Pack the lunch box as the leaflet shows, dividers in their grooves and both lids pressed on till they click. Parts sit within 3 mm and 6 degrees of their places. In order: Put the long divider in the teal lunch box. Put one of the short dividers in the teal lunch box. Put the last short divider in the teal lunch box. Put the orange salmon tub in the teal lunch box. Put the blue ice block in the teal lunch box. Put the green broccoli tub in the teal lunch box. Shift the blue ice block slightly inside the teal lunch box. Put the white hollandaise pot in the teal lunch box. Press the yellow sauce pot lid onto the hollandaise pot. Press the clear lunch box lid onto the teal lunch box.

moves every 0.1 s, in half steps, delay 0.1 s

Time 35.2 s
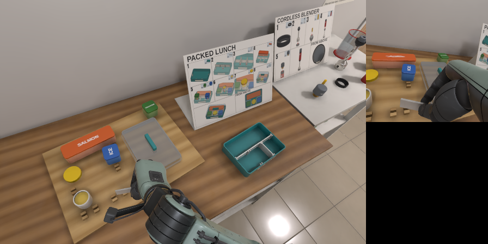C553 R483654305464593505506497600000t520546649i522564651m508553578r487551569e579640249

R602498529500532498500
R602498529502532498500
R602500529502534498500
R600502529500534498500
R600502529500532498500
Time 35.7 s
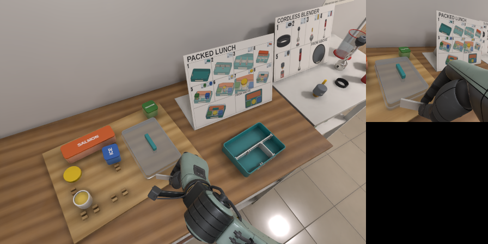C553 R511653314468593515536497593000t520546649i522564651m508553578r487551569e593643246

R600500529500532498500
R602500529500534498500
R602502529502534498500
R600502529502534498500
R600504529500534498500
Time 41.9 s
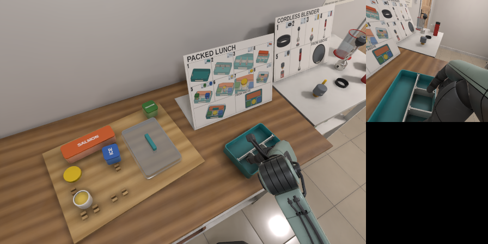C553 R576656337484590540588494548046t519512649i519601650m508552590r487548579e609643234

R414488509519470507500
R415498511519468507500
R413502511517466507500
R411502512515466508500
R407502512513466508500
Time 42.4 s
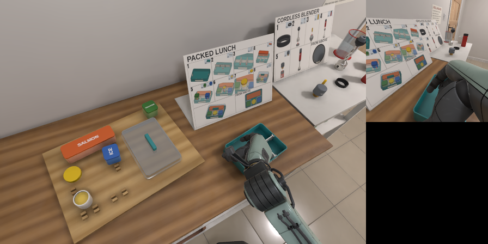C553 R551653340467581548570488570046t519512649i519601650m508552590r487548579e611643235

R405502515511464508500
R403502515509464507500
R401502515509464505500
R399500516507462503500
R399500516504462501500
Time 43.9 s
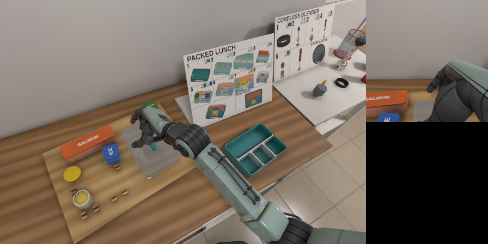C553 R466653351441580497476487596046t519512649i519601650m508552590r487548579e570633272

R412496518492470487500
R418498517494472487500
R425498514494474489500
R443498509495478491500
R460498506497486492500
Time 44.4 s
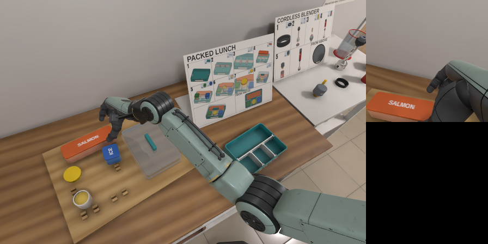C553 R443653354455586476450498586046t519512649i519601650m508552590r487548579e550615288

R479498505499492496500
R492498501500498500500
hold
R502500500
hold
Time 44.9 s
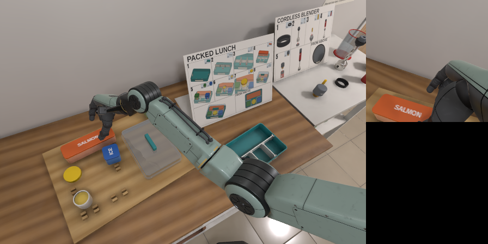C553 R439653355458587473445500584046t519512649i519601650m508552590r487548579e547612291

R493506497
R484514490
R475524484
R468534479
R468540479
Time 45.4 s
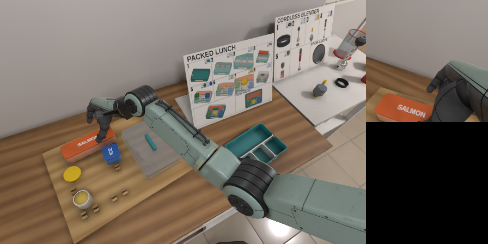C553 R435657352458587473445500584046t519512649i519601650m508552590r487548579e544610290

R475540484
R487534492
R497526496
R502516500
hold
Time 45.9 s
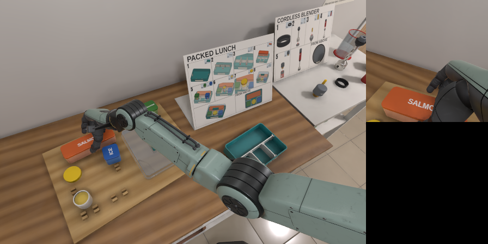C553 R431666349458587473445500584046t519512649i519601650m508552590r487548579e542608289

R500500500
hold
Ri500499500
Rt500503500i500495500
Rt500504500i500495500
Rt500504500i500495500
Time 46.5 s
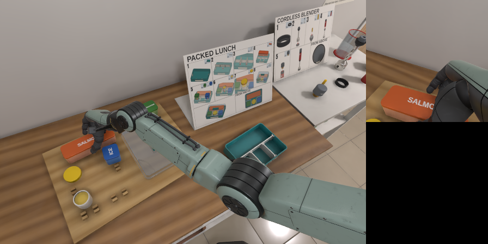C553 R431667349458587473446500584042t519514649i519597650m508552590r487548579e542608289

Rt500504500i500495500
Rt500504500i500495500
Rt500504500i500495500
Rt500504500i500495500
Rt500504500i500501500
Rt501505499i501495499m500500499
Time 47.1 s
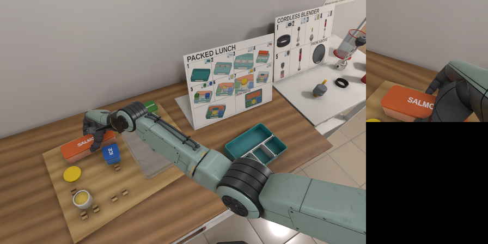C553 R431667349458587473446500584033t519520649i519591650m508552590r487548579e542608289

Rt501512498i502488498m500500496r500500497
Rt501518497i502480497r500500496
R500498500i502481497m500500496
R500488500t501519497i502480496m500500496r500500497
R500472500m500500496r500500497
R500450500m500500496r500500497
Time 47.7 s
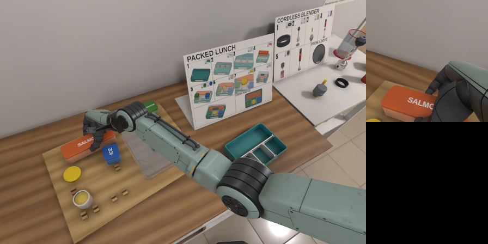C553 R430665349458587473446500584031t519521649i519589650m508553583r487548574e542608289

R502434500m500500496r500501497
R502436500m500500496r500501497
R500450500
R498470500m500501498r500501497
hold
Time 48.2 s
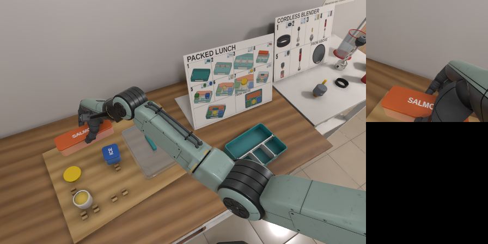C553 R430651349458587473446499584031t519520649i519589650m508553577r487550570e542609289

hold
Rm500501499r500502499
R502498500
R514498500
R533498503
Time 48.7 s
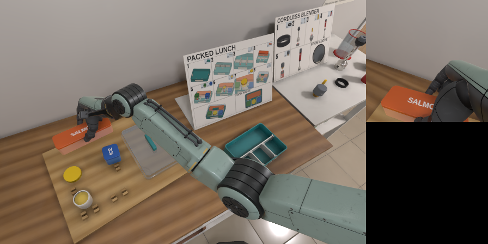C553 R431650349458587473446500584032t519520649i519589650m508554576r487552567e543609289

R559498505
R586498505
R602500506498500502500
R608498508
R608500508
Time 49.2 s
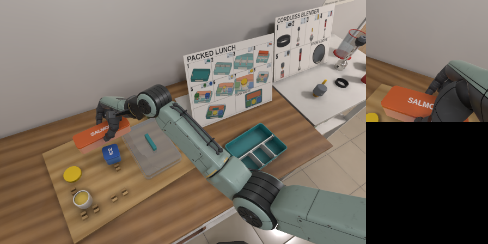C553 R452650351457586473446499584032t519520649i519589650m508554576r487552567e559623285

R608500508
R609500510
R611500509
R610500507
R610500507
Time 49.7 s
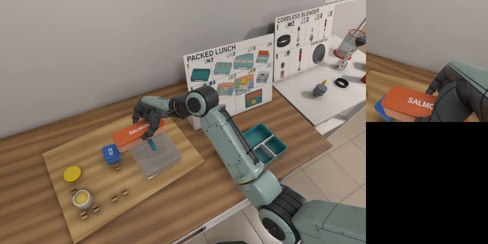C553 R482650353457586474446499584032t519520649i519589650m508554576r487552567e577632279

R611500509
R609500510
R609498510
R610498507
R610500507
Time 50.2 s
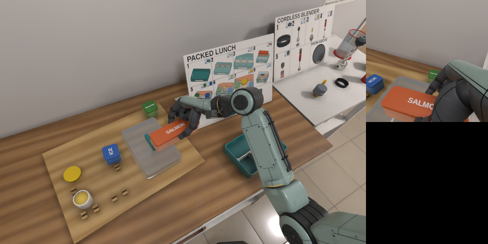C553 R512650356457586473446499584032t519520649i519589650m508554576r487552567e590637274

R611500509
R611500509498500500500
R611500509
R611500509
R611500509
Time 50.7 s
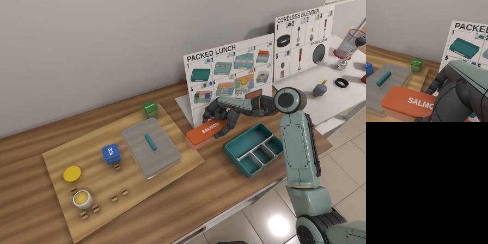C553 R543650358456586473446499584032t519520649i519589650m508554576r487552567e600639272

R608500508
R608500508
R605506510
R595516510498498500500
R566526506
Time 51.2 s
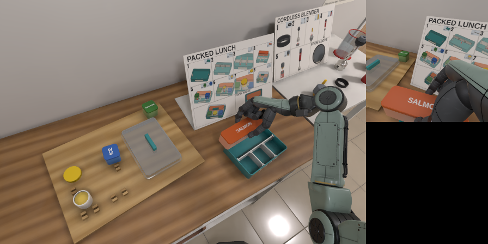C553 R572651360456586473446499584032t519520649i519589650m508554576r487552567e608638274

R533532503
R510524500
hold
R500500500
hold
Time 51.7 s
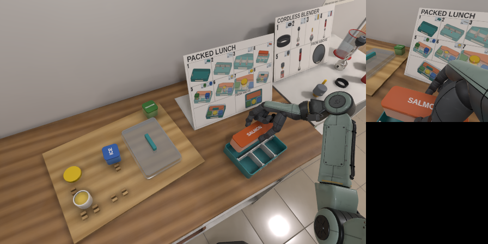C553 R579657361456585472446499584032t519520649i519589650m508554576r487552567e609638273

hold
R502506498500500498500
R503516495500498498500
R503526495
R504534497
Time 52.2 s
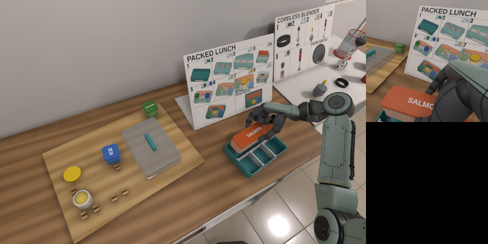C553 R580659360457586472445500583032t519520649i519589650m508554576r487552567e609638273

R502534500
R500526500
R500516500
R500510500
R500506500
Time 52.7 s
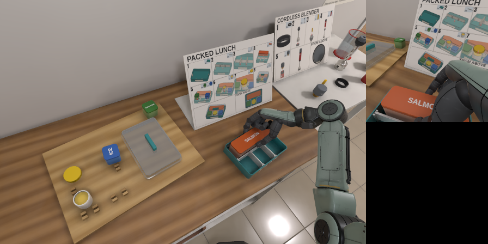C553 R580667360457586471445500583032t519520649i519589650m508554576r487552567e609639271

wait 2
Rt501513498i502488498
Rt500503500i500497500
Rt500499500i500501500
hold
Rt500499500
Ri500501500
Rt500497500i500503500
Rt500495500i500507500m500499505r500498504
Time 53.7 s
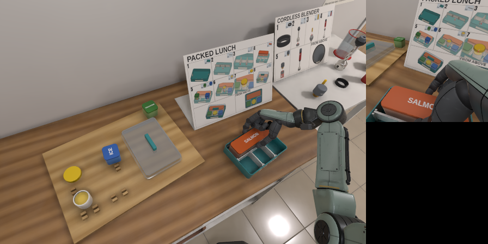C553 R580667360457586472445500584036t519518649i519591650m508554576r487552567e609639271

Rt500496500m500498509r500497507
Rt500499500i500503500m500498509r500497508
R500496500t501501500m500500507r500499507
R500480500m500500505r500499505
R496462499502500502500r500500503
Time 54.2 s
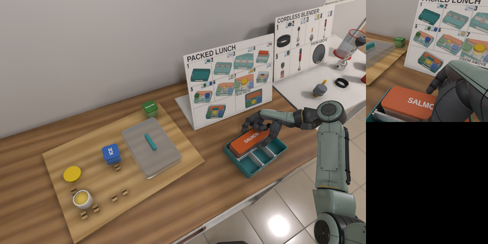C553 R580667360457586472445500584041t519515649i519597650m508552587r487549577e609639271

R483444497509500505500
R464438491515502508500
R441458487524502512500
R427482483529504516500
R418496480531504517500
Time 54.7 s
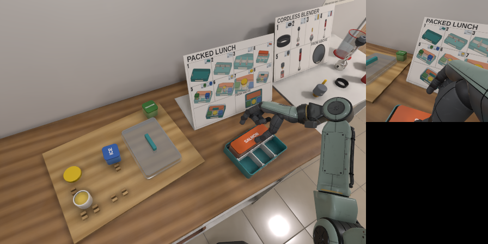C553 R570654358451586485447484583041t520515649i519597650m508552589r487549579e605641262

R412500481533504519500
R404502480531506519500
R398504479525506516500
R394504482518506513500
R392502484510506513500
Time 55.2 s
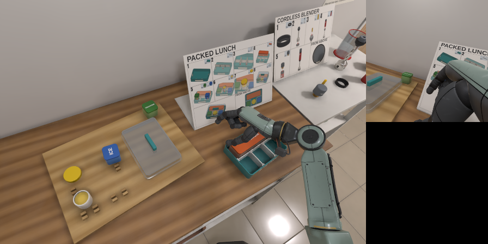C553 R543653354439578509455455577041t520515649i519597650m508552589r487549579e603643244

R392504484504506510500
R394502484497506509500
R392500484493504505500
R391500487488504502500
R391500487486506498500
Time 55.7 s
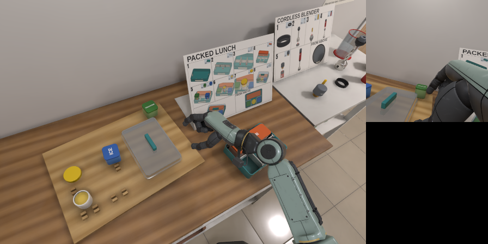C553 R513653350434575511461454580041t520515649i519597650m508552589r487549579e600643247

R391498487485506494500
R389498487482506489500
R389498489477506483500
R389498489477506479500
R393496490476506477500
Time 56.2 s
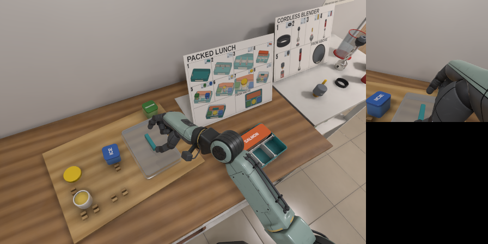C553 R483653346443582500462474589041t520515649i519597650m508552589r487549579e584639262

R403496491476504475500
R418494490480502477500
R440494493485502484500
R465496495490502489500
R486498498
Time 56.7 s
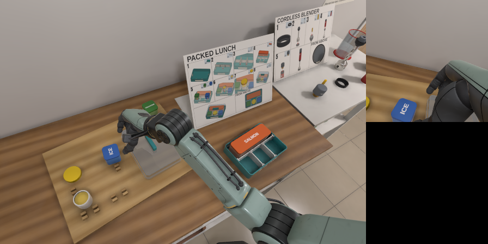C553 R461653343460590485463498593041t520515649i519597650m508552589r487549579e563629274

hold
hold
R491508497t500499500
R481520495t500497500i501503500
R472530490
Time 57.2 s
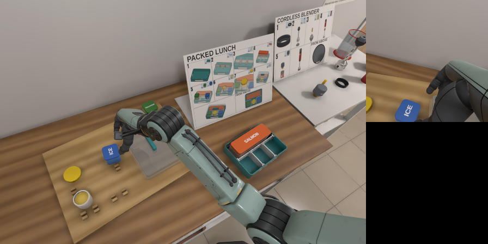C553 R459654342461591485463500593041t520515649i519597650m508552589r487549579e561629274

R470536488502498500500i500502500
R474540490
R480538491500500502500
R489530496
R498522500
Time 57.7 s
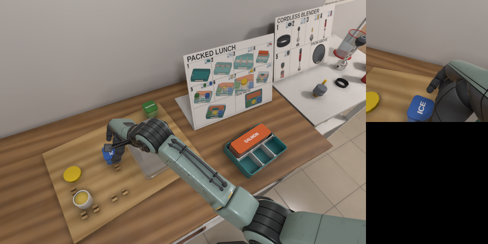C553 R452664339461591484462499592045t520512649i519600650m508552589r487549579e559628273

R502512500
R502504500
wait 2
Rt500502500i500498500
Rt500505500i500495500
Ri500495500
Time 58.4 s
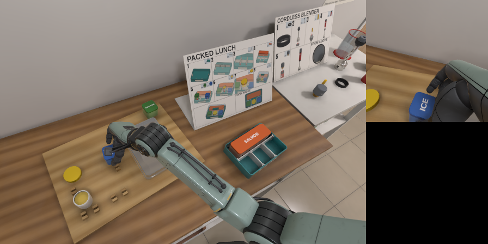C553 R452667340460591485462499593043t520513649i519599650m508552589r487549579e559628273

Rt500505500i500495500
Rt500504500i500495500
Rt500504500i500495500
Rt500504500i500495500
Rt500504500i500495500
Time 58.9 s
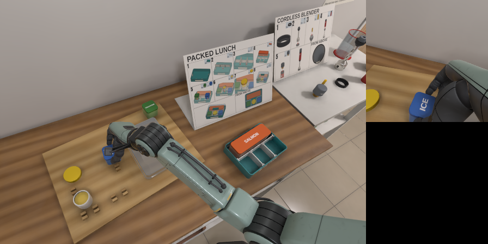C553 R452667339460591485462499593033t520520649i519591650m508552589r487549579e559628273

Rt500502500i500498500
Rt500509499i501491499m500500498r500500498
Rt501517497i502484497m500500496r500500496
Rt501519496i502482496
R500498500t502521496i503480496m500500496r500500497
R500484500t501520496m500500496r500500497
R500466500m500500496r500500497
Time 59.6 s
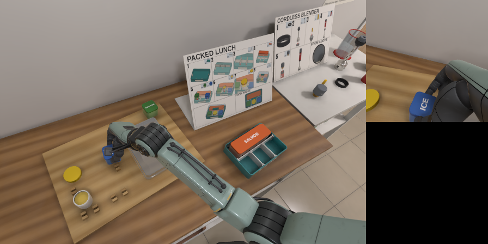C553 R452666339461591485462499593029t520522649i520588650m508552584r487549575e559628273

R500444500m500500496r500501497
R500432500m500500496r500501497
R500440500
R502458500m500501497r500501497
R500478500
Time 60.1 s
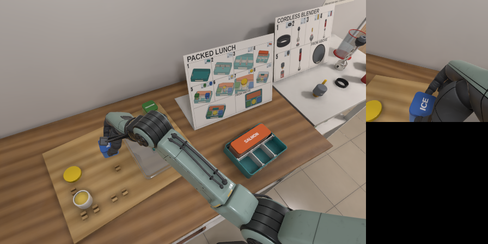C553 R452652339460591485462499593029t519522649i520588650m508552578r487550570e557627274

R500492500
R500498500m500501499r500501499
hold
R504498501
R518500501500504500500
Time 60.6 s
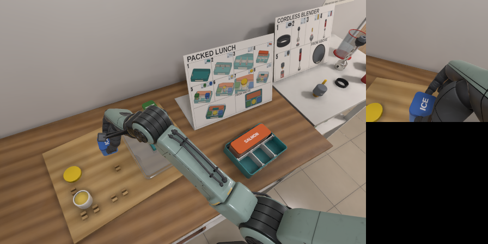C553 R452650340460591485462499593030t519522649i520588650m508554576r487551568e557626274

R535500503500510500500
R559498505500516500500
R584498505500520500500
R596500505500524500500
R600500505500526498500
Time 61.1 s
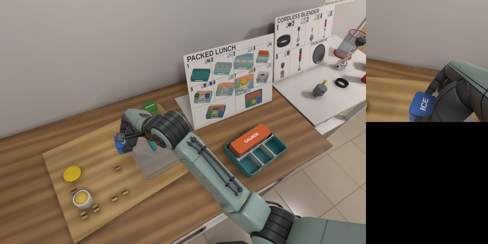C553 R470650341458590492478499598030t519522649i520588650m508554576r487551568e568633269

R602500506500526498500
R602502506500526500500t503520497i502480496
R602502506500526498500
R602500506500528498500
R602500508500528498500
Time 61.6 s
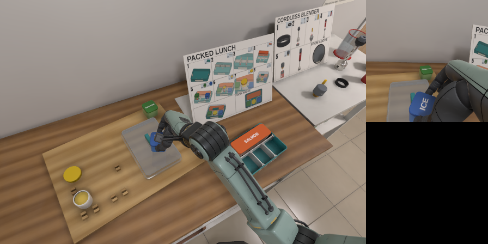C553 R499650344457590503504498600030t521522649i519588650m508554576r487551568e583639260

R602502506498526498500
R602500506500526498500
R602500508500528498500
R602500508500528498500
R600500507500526498500
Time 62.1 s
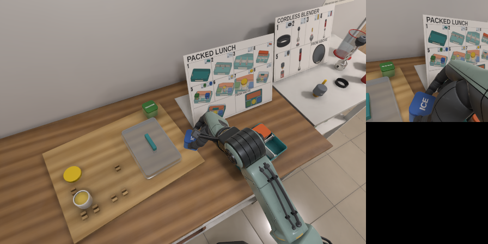C553 R527650347459590513529499596030t521522649i519588650m508554576r487551568e594642252

R602502506500526498500t500520496
R602502506500528498500
R602500508500528498500
R601500509500528498500
R600500507500528498500
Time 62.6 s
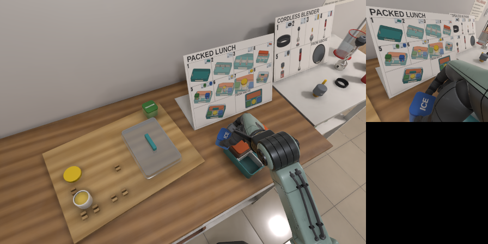C553 R556650349464591523553499585030t520522649i519588650m508554576r487551568e602643244

R600500507500528498500
R602500508502528498500
R602500508500528498500
R601500509500528498500
R599500509500526498500
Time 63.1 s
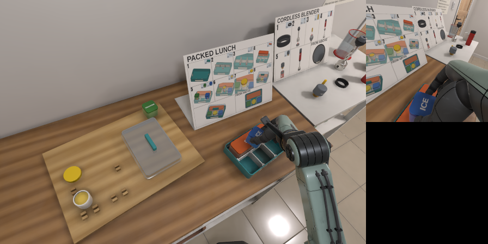C553 R584650352471591531573500569030t520522649i519588650m508554576r487551568e604643239

R594500508500526498500
R584502507502524498500
R557510505502516498500
R531518503500508498500
R512512500500504498500
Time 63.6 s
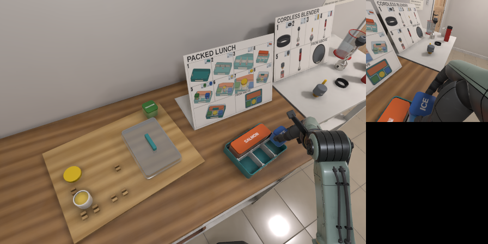C553 R603652354477591536583499555030t520522649i519588650m508554576r487551568e603643238

hold
hold
R502514500502500500500
R504532499504498501500
R502542500
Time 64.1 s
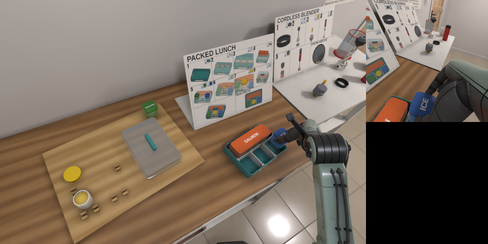C553 R604656354477590537583498555030t520522649i519588650m508554576r487551568e604643235

R500546498
R500542500
R500538500
R500526500
R500514498
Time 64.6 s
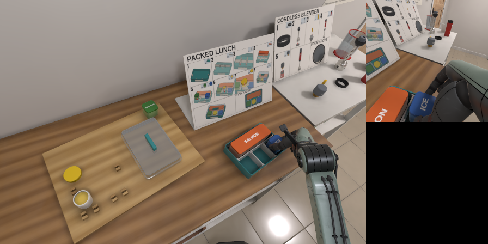C553 R604667354477590537583498555030t520522649i519588650m508554576r487551568e604642230

hold
hold
hold
R500502502t501515497i502485497
Rt500505499i501495499
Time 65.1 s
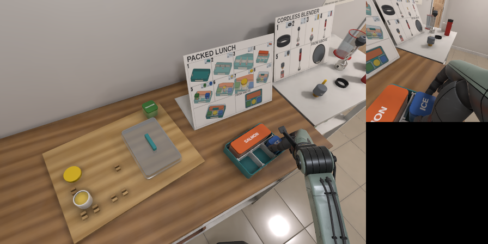C553 R604667354477590537583498555030t520522649i519589650m508554576r487551568e604642230

Rt500499500i500501500
hold
Rt500499500
Rt500499500i500501500
Rt500497500i500503500
Rt499493500i500506500m500499504r500499503
Rm500498508r500498507
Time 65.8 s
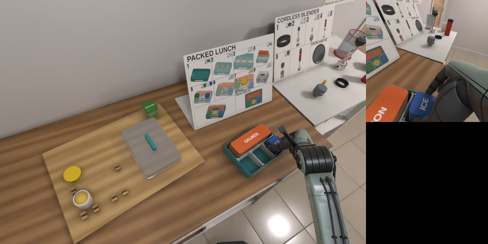C553 R604668354477590537583499555035t520519649i519593650m508554576r487551568e604642230

Rt499497500m500498509r500497508
Rt500501500m500500507r500499507
Rm500500506r500499505
Ri500499500r500500503
hold
